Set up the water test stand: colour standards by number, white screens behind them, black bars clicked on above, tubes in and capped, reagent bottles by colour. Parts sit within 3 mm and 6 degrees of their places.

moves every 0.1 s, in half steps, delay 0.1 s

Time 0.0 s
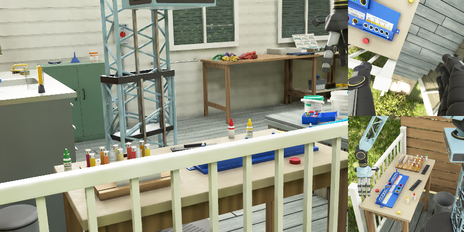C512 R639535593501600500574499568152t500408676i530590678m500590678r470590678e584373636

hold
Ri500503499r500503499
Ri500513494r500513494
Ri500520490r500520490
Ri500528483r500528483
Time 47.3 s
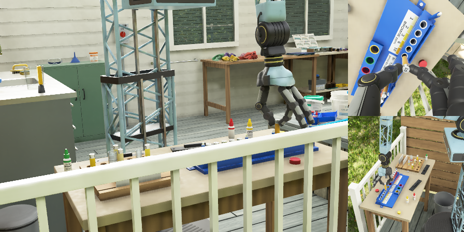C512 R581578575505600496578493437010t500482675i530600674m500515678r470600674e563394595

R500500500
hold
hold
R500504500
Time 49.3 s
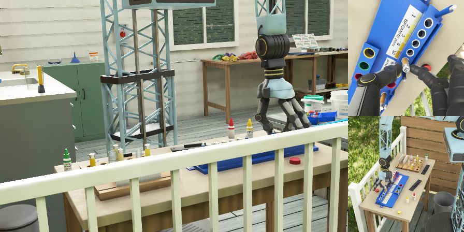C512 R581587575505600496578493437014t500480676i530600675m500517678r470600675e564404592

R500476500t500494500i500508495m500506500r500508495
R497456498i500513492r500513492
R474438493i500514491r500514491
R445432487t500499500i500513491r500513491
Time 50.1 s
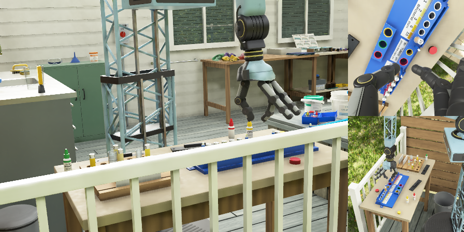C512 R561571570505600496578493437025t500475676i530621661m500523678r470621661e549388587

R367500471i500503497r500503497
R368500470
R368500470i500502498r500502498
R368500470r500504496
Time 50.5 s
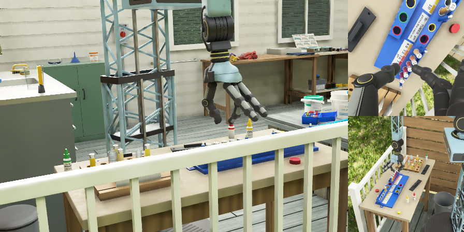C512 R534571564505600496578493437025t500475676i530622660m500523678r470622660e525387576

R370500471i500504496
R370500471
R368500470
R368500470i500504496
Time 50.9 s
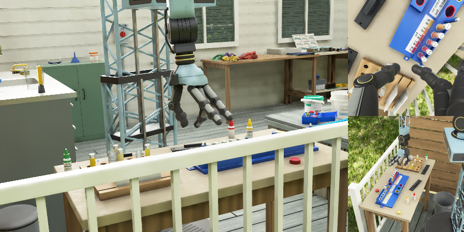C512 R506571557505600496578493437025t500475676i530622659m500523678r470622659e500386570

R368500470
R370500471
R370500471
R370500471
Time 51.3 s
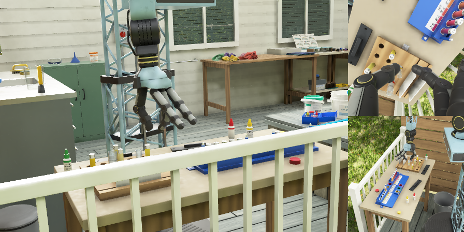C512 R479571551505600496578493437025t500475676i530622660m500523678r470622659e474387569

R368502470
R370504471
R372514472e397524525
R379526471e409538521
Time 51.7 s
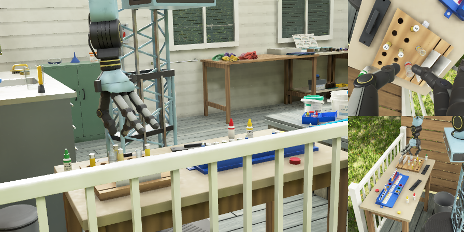C512 R452571545505600496578493437025t500475676i530622660m500523678r470622659e449389574

R407550479e428560509
R439568485e451570500
R474568493e478566491
R494552499e495548490
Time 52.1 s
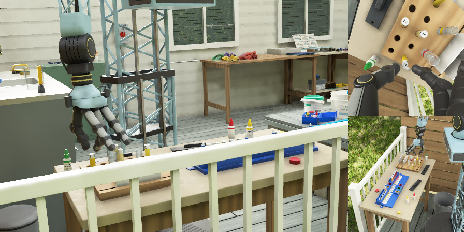C512 R434583541506600496578493437025t500475676i530622660m500523678r470622659e433401576

R502528501e505524492
Re505508496
hold
hold
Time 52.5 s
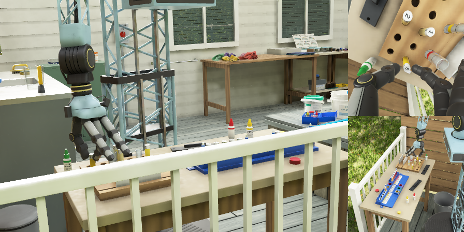C512 R434588541505600496578493437025t500475676i530622660m500523678r470622659e432407575

hold
hold
R503502499t500503500i500503497m500497500r500503498
Rt500504500m500496500
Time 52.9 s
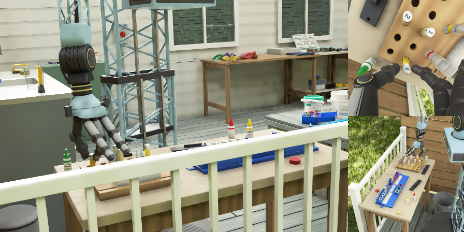C512 R434588541505600496578493437025t500475676i530622660m500523678r470622659e432407575

R503502499t500504500m500496500
Rt500504500m500496500
Rt500504500m500496500
Rt500504500m500496500
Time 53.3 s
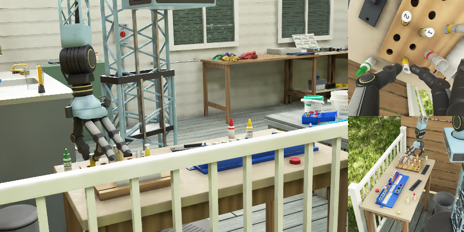C512 R434588541505600496578493437016t500479676i530621660m500518678r470624657e433408575

Rt500504500m500495500
R502496501t500501500m500497499
R502474501t500504498i500501499m500493497r500496504
R504448500t500507497i500497503m500488495r500493506
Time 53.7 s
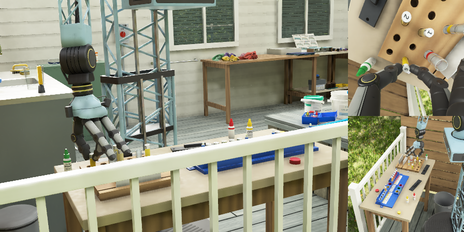C512 R434587541505600496578493437013t500481676i530621660m500517678r470625657e433407575

R525420506t500508497i500493505m500488495r500493506
R553408514t500508497i500492506m500488495r500492506
R587420519t500509497i500492506m500486495r500492506
R611444527i500492505r500492506
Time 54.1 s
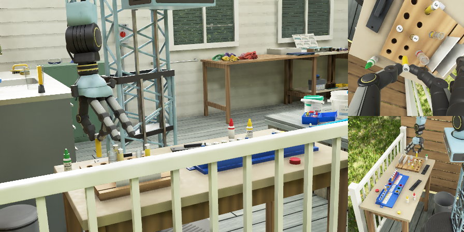C512 R441571542505600495578493437010t500482675i530613666m500515677r470616664e437393577

R623466530i500493504r500492505
R627480530i500496502r500492505
R629490531i500494503r500492505
R631494532i500493504r500492505
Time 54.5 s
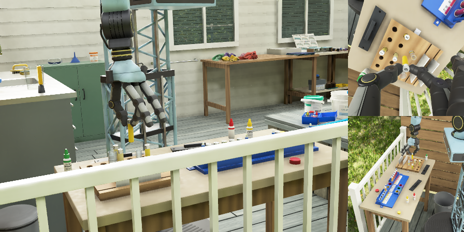C512 R467565548505600495578493437010t500482675i530606671m500515678r470606671e457382574

R631496532
R631496532i500495503
R629496531
R629496531
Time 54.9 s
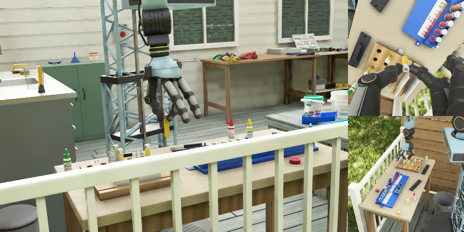C512 R494564555505600496578493437010t500482675i530598675m500515678r470600675e482380572

R629496531
R629496531
R631496532
R632494530
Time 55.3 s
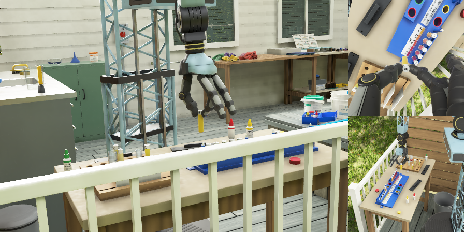C512 R521563561505600496578494437010t500482675i530597676m500515678r470599675e507379574

R632494530
R629496531
R629496531
R629496531498500499500
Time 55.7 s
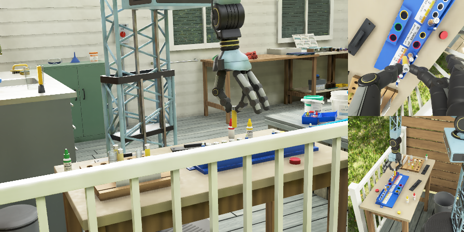C512 R548562568505600496578494437010t500482675i530597676m500515678r470599675e532378582

R629496531
R627498530
R621506529
R607522525
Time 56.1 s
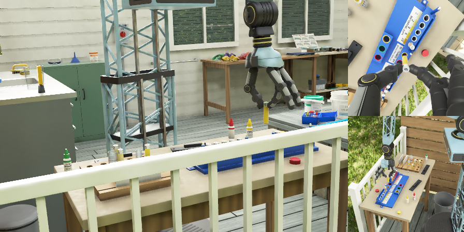C512 R575562574505600495577493437010t500482675i530597676m500515678r470599675e554379595

R569548517
R533568507
R506570501
R500558500
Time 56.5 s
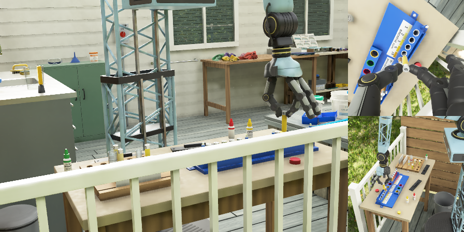C512 R588572577505600496577494437010t500482675i530597676m500515678r470599675e567389601

R499534502
hold
R498500499
hold
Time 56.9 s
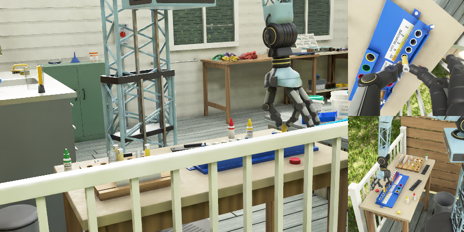C512 R588578578505600495578493437010t500482675i530597676m500515678r470599675e568396599

hold
hold
R500504500
R498510499502500501500
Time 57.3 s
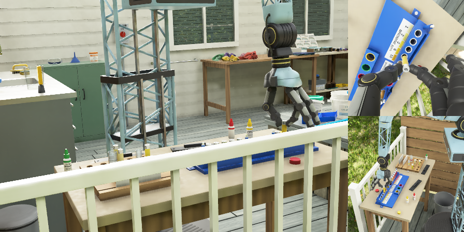C512 R588578578506600495578493437010t500482675i530597676m500515678r470599675e568396598

R498520499
R500524500
R499528502
R499526502
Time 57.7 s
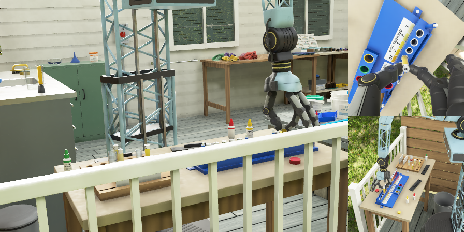C512 R588583577505600496578494437010t500482675i530597676m500515678r470599675e568400597

R500516500
hold
hold
hold
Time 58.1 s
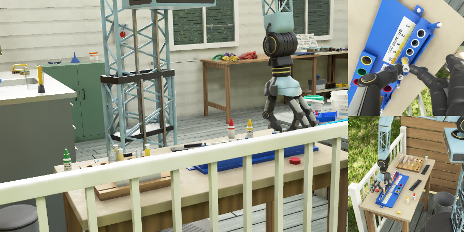C512 R588586577505600496578494437010t500482675i530597676m500515678r470599675e569403597

R500502500t500504498m500493497
R500506500t500501500m500499500
R500508500t500499500m500501500
hold
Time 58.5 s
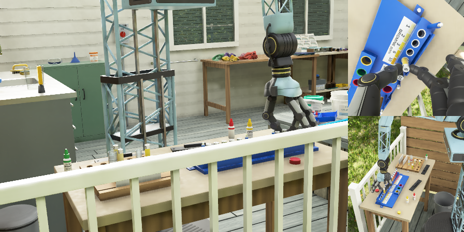C512 R588586578505600496578494437012t500481676i530597676m500516678r470599675e569403597

Rt500499500m500501500
R498494499t500498500
R498478499t500495500i500502499m500505500r500502499
R498458499t500494500i500514492m500506500r500513492
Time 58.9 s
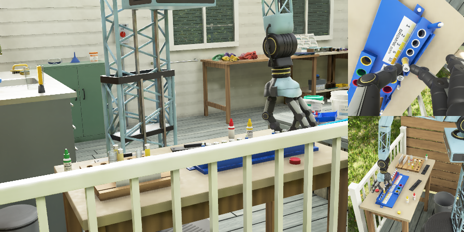C512 R588586577505600496578494437015t500480676i530597676m500518678r470599675e569404596

R487446499t500496500i500516490r500514491
R470444495i500515490r500514491
R435454490i500513491r500512491
R408466485i500512491r500511491
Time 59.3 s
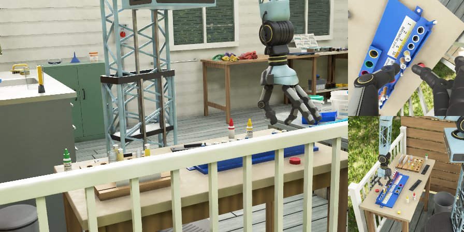C512 R584575577505600496578493437025t500475676i530613666m500523678r470615665e566394597

R382482481i500509493r500506495
R370494478r500505496
R363502478i500502498r500505496
R363506478500500500500e380502435
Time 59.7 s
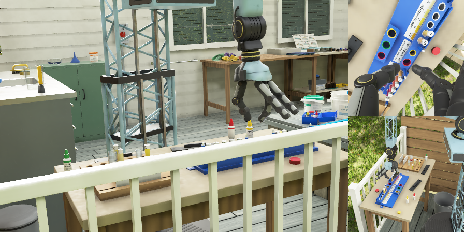C512 R559572573505600496578493437025t500475676i530624658m500523678r470622660e549388587

R365506479i500501499
R365506479i500503497
R363506478r500501499
R363506478
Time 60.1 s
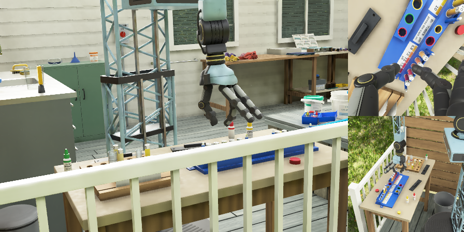C512 R531573568505600496578493437025t500475676i530622659m500523678r470624657e523388574

R364506476
R364506476
R366506477
R367508478
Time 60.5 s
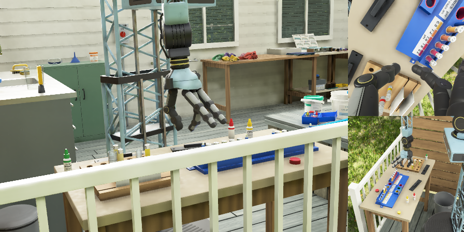C512 R502575563505600496578493437025t500475676i530622659m500523678r470625657e497390568

R375514481
R390522483
R423532487
R458540492
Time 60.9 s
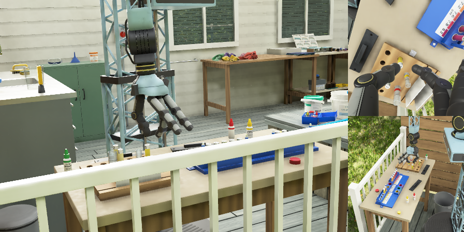C512 R477578559505600496578493437025t500475676i530622659m500523678r470625657e472393568

R484546495
R497544501
R502528501
hold
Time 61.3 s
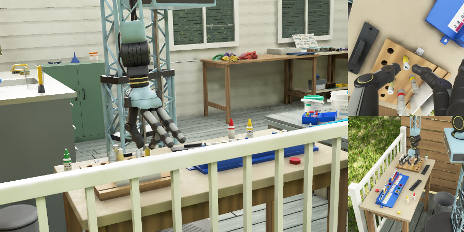C512 R474587559505600496578493437025t500475676i530622659m500523678r470625657e466402566

R500500500
hold
Rt500502500i500502498m500498500
R500502500t500505500m500494500
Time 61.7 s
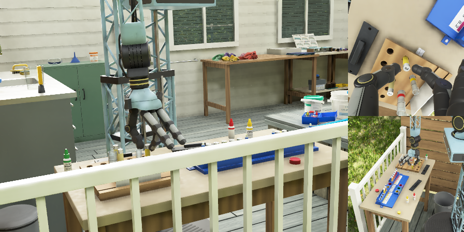C512 R474588559505600496578493437025t500475676i530622659m500523678r470625657e467403565

R502504501
Rt500505500i500503497m500494500
Rt500505500m500494500
Rt500505500m500494500
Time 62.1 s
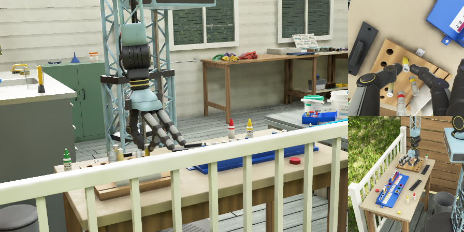C512 R474588559505600496578493437014t500480676i530621660m500517678r470625657e467404565

R500496500t500501500m500497499
R503476499t500504498i500502498m500492496r500497503
R509452501t500508496i500498502m500486493r500493506
R538442507t500510496i500494505m500485494r500493506
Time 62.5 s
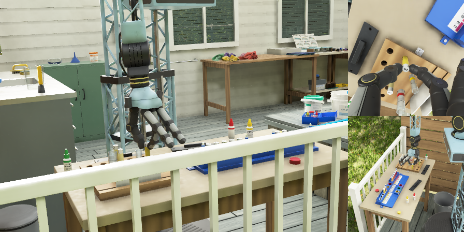C512 R474585558505600495578493437011t500481676i530620661m500515678r470624658e467402565

R571446514t500510496i500492506r500492506
R606462519i500492506r500492506
R626476522i500494504r500492506
R635484525i500494504r500492505
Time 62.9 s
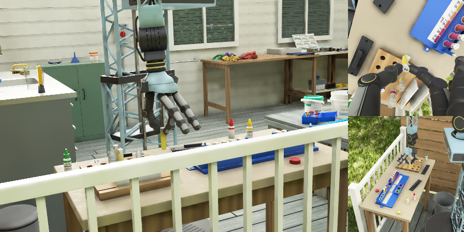C512 R491575561505600495578493437010t500482676i530612668m500515678r470614666e479391567

R635484525i500495503r500492505
R635486525i500495503r500492505
R633486524i500496502r500492505
R633486524i500496502
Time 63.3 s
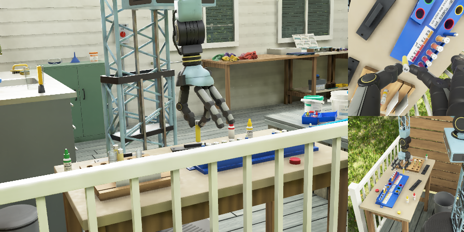C512 R519572567505600495577493437010t500482675i530606671m500515678r470604672e507388570

R633486524i500496502r500497502
R635486525i500495502
R635486525
R633486524i500496502r500501499
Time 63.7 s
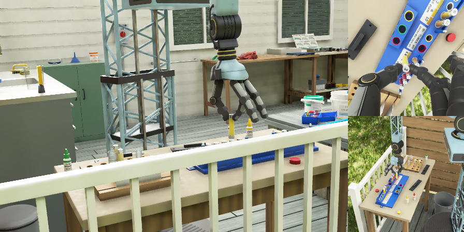C512 R547569572505600496577493437010t500482675i530600674m500515678r470600675e532385579

R633486524i500495502
R633486524
R632486523r500498500
R622490520498500499500
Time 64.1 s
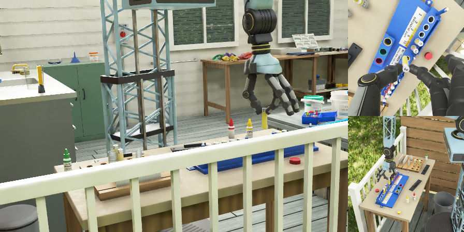C512 R575567577505600496578494437010t500482675i530595676m500515678r470601674e555384593

R604500518r500496502
R568524512r500496502
R533548507
R509560501
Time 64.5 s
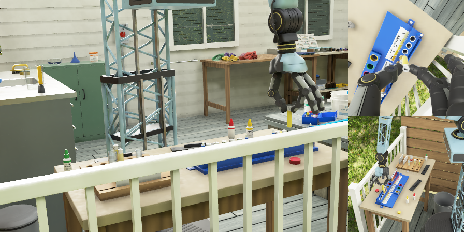C512 R593569581505600496577493437010t500482675i530594676m500515678r470596676e570387606

R500556500
R498534499
R500512500
hold
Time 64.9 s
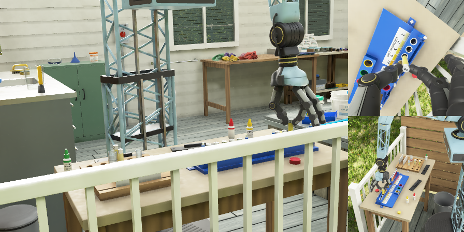C512 R594578580505600495577493437010t500482675i530594676m500515678r470595676e573396603

hold
R498504499
R498512499
R500520500
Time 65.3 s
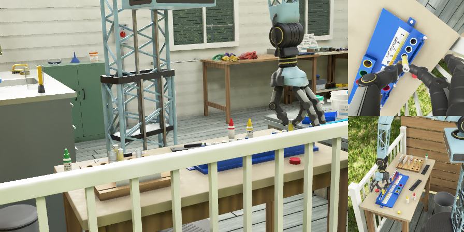C512 R594579580505600495577493437010t500482675i530594676m500515678r470595676e573397603

R500524500
R499526502
R499526502
R500516500
